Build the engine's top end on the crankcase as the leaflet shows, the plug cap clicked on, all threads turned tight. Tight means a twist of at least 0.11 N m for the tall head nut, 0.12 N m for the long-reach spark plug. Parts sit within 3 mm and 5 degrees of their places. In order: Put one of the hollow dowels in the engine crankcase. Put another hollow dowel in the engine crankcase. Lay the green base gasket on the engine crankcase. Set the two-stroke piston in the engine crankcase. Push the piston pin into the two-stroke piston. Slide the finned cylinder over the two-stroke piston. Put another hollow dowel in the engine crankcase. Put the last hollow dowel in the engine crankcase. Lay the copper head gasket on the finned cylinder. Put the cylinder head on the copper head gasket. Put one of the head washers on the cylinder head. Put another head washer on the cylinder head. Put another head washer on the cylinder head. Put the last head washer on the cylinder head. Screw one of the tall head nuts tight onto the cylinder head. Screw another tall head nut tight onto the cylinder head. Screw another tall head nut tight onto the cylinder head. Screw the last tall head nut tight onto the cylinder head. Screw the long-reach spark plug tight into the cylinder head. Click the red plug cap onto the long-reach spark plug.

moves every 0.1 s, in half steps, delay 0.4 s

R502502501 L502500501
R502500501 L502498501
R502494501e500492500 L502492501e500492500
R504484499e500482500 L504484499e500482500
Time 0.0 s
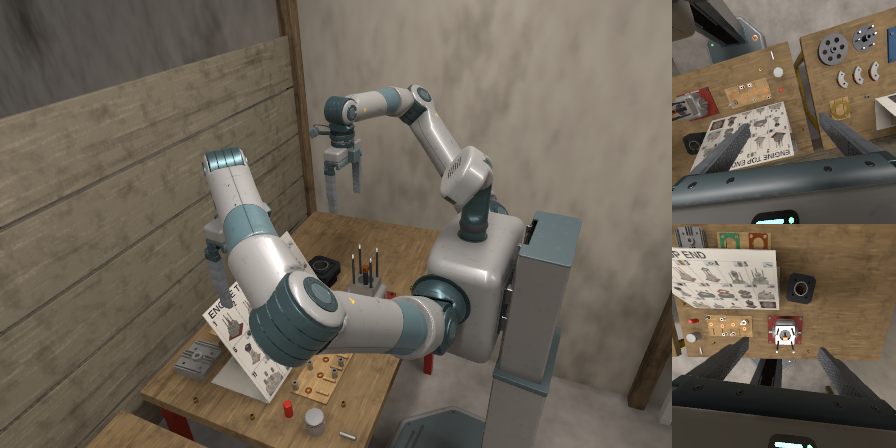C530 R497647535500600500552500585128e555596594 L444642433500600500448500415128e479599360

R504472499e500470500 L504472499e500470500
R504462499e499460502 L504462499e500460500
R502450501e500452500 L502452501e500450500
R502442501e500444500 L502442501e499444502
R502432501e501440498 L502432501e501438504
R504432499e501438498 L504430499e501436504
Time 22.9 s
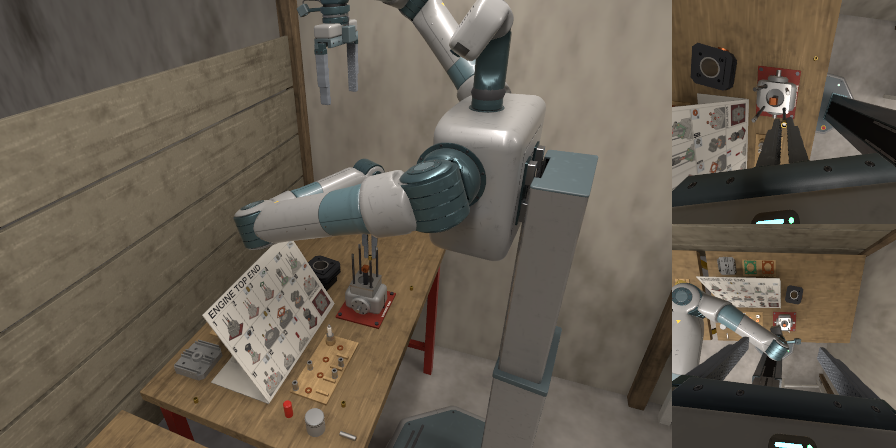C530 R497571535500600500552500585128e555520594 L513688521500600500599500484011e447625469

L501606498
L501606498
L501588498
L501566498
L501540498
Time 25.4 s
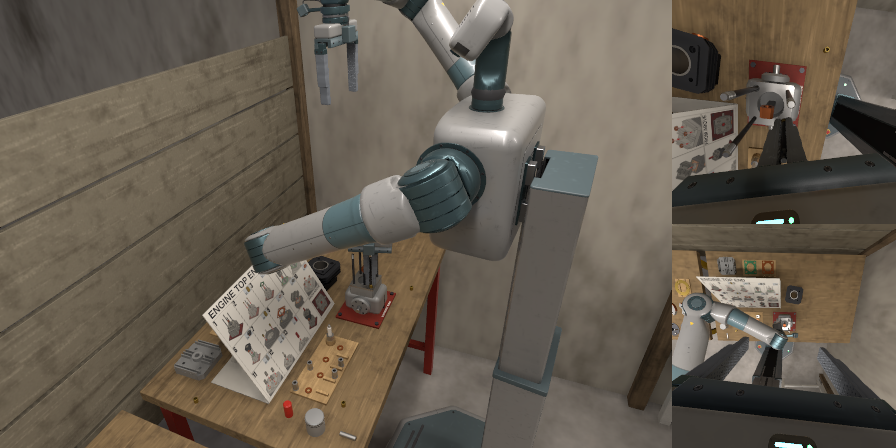C530 R497571535500600500552500585128e555520594 L513713521500600500599500484008e451640464

L501508498
L501516498
L501522498
L501524498
L501528498
L501532498
L501534498
L501536498
L501538498
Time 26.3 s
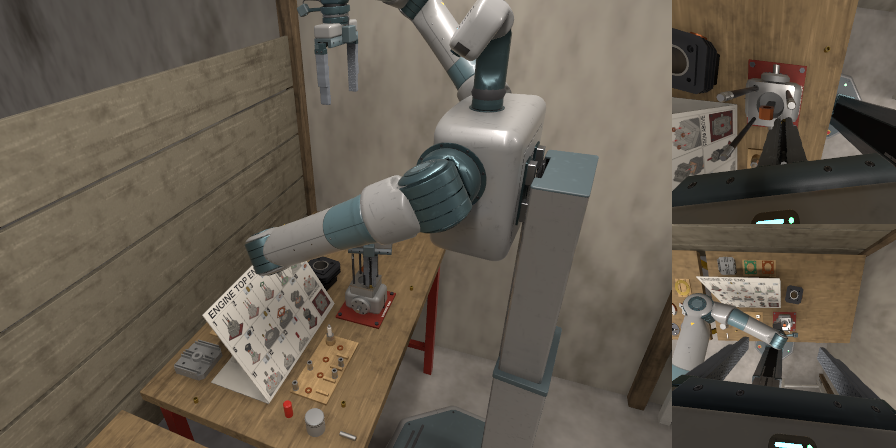C530 R497571535500600500552500585128e555520594 L513714521500600500599500484008e451641464

hold
hold
hold
L501518498
L501500498e496494501
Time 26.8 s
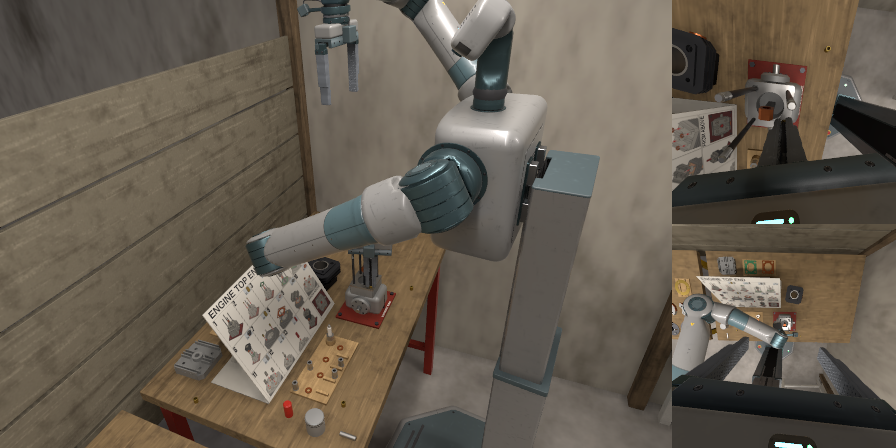C530 R497571534500600500552500585128e555520594 L513715521500600500599500484008e452641464

L501496498e496492501
Le496492501
hold
hold
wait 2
L501480498502500501512
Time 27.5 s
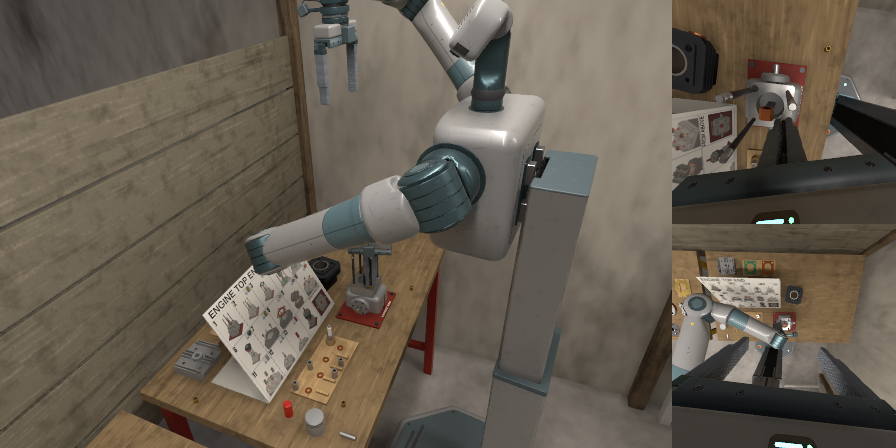C530 R497571535500600500552500585128e555520594 L513715521500600499599500484008e451640464

L501456498
L501420498
L502392499500500500500
L501370498
L493362494
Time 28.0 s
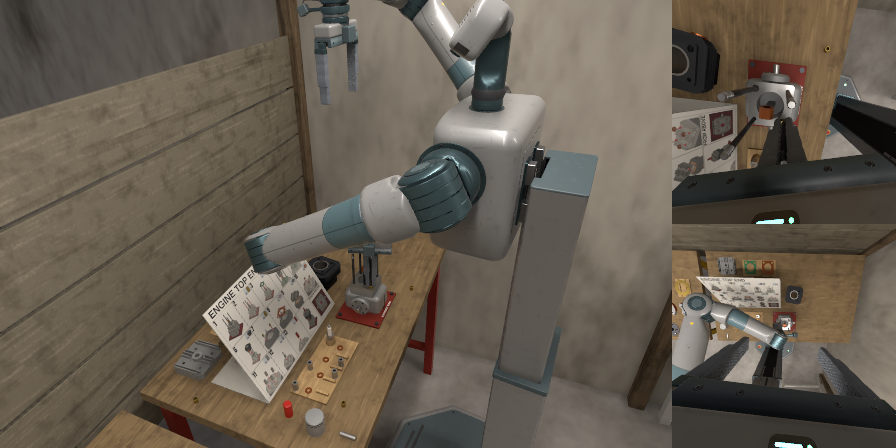C530 R497571535500600500552500585128e555520594 L513713521500600500599500484020e451640464

L462388473498498499500
L425422450498498499508
L395454429498496499500
L377468420500496500500e435450361
L372476416e443452349
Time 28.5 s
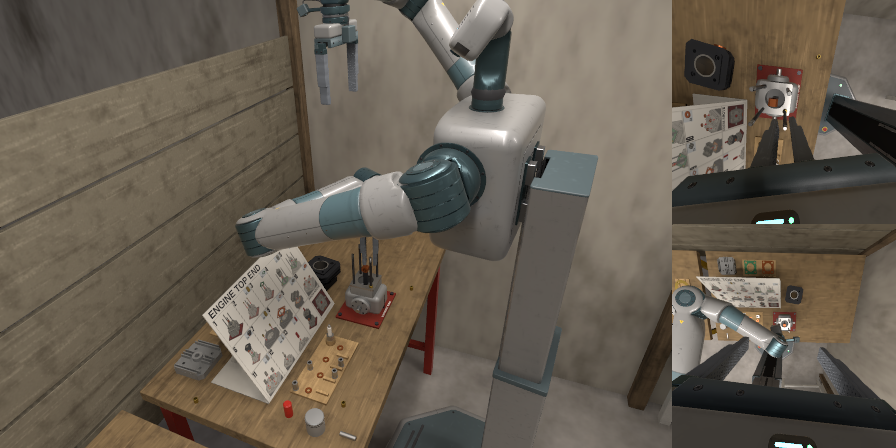C530 R497571535500600500552500585128e555520594 L513694521500600500599500484020e447629467

L372478416500496500500e454454346
L373478419e463452344
L373478419
L371480418499496502500
L370478417
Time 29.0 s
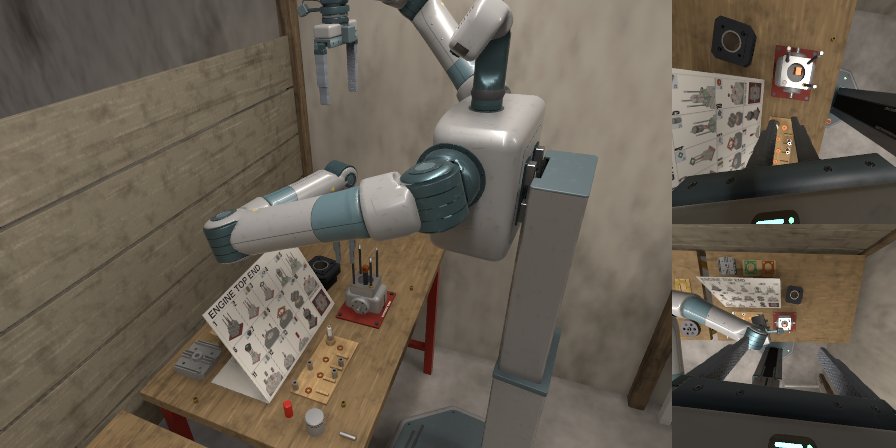C530 R497571535500600500552500585128e555520594 L492682508500600500599500486028e436619448

L371478418499496502500
L371478418
L371480418500496500500
L371480418
L371478418499496502500e521464396
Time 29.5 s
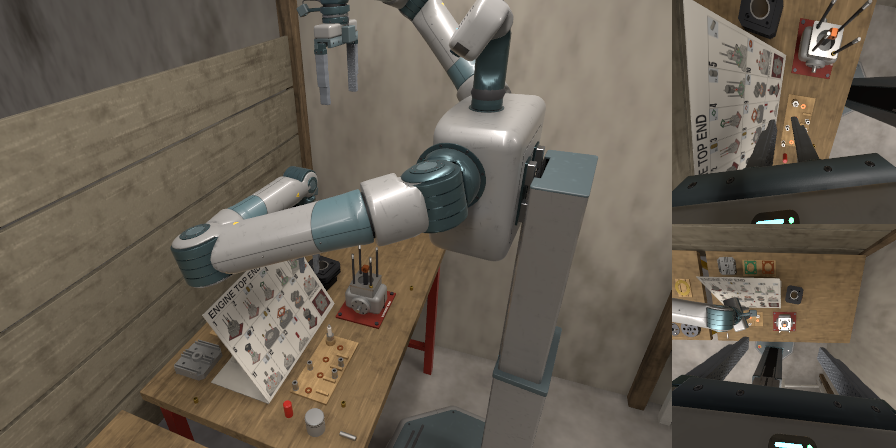C530 R497571535500600500552500585128e555520594 L467678492500600500599500488028e431610418

L371478418499496502500e522462407
L371478418499496502500e523468419
L371478418
L371478418499496502500
L371478418
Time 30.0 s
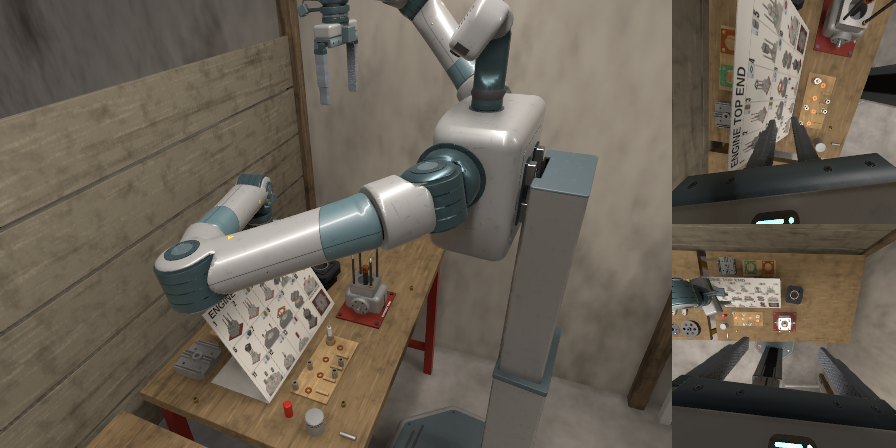C530 R497571535500600500552500585128e555520594 L442673476500600500600500490028e434604394

L371484418499496502500
L371492418
L377516420499496502500
L384542426499496502500
L403580437499496502500e502520501
